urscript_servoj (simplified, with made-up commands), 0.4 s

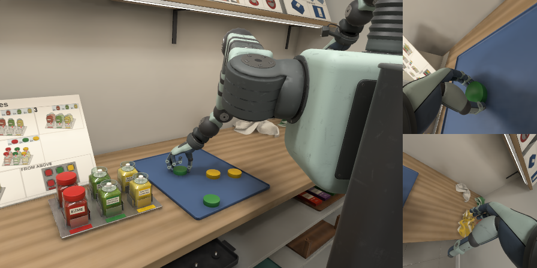R joints 153 25 62 115 66 -15 -3, 462 -104 396, 0 0 -100, 100 0 0, 81, tips 13 -10 103, 18 89 104, 3 90 105, -11 90 102. L joints 108 -3 -2 94 33 -5 72, 496 338 23, -2 0 -100, -26 -97 1, 45, tips 13 -9 105, 20 -66 106, 5 -67 105, -8 -35 48. Torso joints 771. Base. Camera -428 333 485, 94 -6 -33, -4 -100 7
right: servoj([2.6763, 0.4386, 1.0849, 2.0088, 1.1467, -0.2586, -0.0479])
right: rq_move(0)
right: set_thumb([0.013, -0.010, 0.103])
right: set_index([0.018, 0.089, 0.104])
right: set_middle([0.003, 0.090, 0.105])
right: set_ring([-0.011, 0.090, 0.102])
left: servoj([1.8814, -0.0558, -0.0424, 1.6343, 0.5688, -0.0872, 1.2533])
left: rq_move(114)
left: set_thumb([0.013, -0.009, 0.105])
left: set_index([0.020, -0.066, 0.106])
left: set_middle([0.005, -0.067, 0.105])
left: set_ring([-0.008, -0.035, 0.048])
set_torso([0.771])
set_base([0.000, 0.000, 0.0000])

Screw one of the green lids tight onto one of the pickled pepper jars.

right: servoj([2.6758, 0.4377, 1.0848, 2.0078, 1.1466, -0.2587, -0.0481])
left: servoj([1.9829, 0.0012, 0.0073, 1.6350, 0.6983, -0.3692, 1.4619])
left: rq_move(160)
left: set_thumb([0.014, -0.027, 0.102])
left: set_index([0.019, -0.057, 0.105])
left: set_middle([0.005, -0.057, 0.103])
left: set_ring([-0.008, -0.036, 0.047])
set_base([0.000, 0.000, 0.0001])
